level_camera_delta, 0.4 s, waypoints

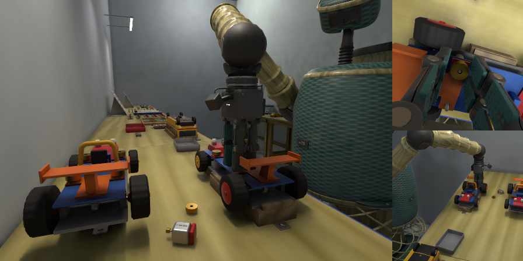R 92 142 439, 0 100 0, -30 0 95, 30. Camera 246, 0 18 98, 100 0 0

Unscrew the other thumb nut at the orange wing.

R485500505500500500499
